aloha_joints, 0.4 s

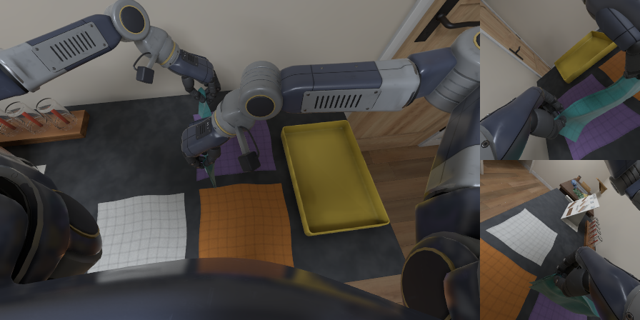R joints 13 89 -97 106 94 -47 -12, 302 109 190, 1 0 -100, -20 98 0, 0, tips 16 45 122, 21 57 126, 4 54 125, -13 50 122, -28 52 109. L joints 51 87 -94 88 114 -60 -50, 491 147 190, 0 0 -100, -20 98 0, 0, tips 17 -45 121, 21 -58 125, 4 -60 124, -12 -55 122, -28 -56 109. Torso joints 612. Base. Head 6 64. Camera 95 8 652, 43 4 -90, 10 -99 0
[0.892, 1.514, -1.634, 1.530, 1.997, -1.047, -0.872, 0.00, 0.017, -0.045, 0.121, 0.021, -0.058, 0.125, 0.004, -0.060, 0.124, -0.012, -0.055, 0.122, -0.028, -0.056, 0.109, 0.232, 1.560, -1.694, 1.844, 1.642, -0.816, -0.212, 0.00, 0.016, 0.045, 0.122, 0.021, 0.057, 0.126, 0.004, 0.054, 0.125, -0.013, 0.050, 0.122, -0.028, 0.052, 0.109, 0.612, 0.000, 0.000, 0.000, 0.101, 1.120]

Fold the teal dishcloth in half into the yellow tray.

[0.747, 1.551, -1.663, 1.570, 1.938, -0.937, -0.680, 0.00, 0.017, -0.054, 0.117, 0.021, -0.049, 0.122, 0.004, -0.056, 0.123, -0.012, -0.056, 0.122, -0.028, -0.056, 0.109, 0.476, 1.562, -1.696, 1.995, 1.703, -0.839, -0.336, 0.00, 0.017, 0.058, 0.116, 0.020, 0.045, 0.121, 0.004, 0.051, 0.123, -0.013, 0.050, 0.122, -0.027, 0.052, 0.109, 0.610, 0.000, 0.000, 0.000, 0.101, 1.119]
